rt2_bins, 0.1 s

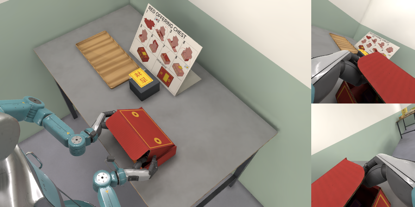R 520 -118 118, 88 37 -31, 39 -92 0, 0, tips 16 39 124, 24 53 126, 5 53 125. L 515 111 116, 87 -38 -33, -40 -92 0, 17, tips 17 -32 124, 25 -66 125, 4 -61 125. Base. Camera 268 -492 1173, 33 46 -83, 80 -60 -1

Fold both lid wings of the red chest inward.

0 128 128 128 128 128 128 255 128 128 128 128 128 128 128 128 128 122 128 128 129 129 124 193 128 129 128 127 127 128 128 126 128 128 128 128
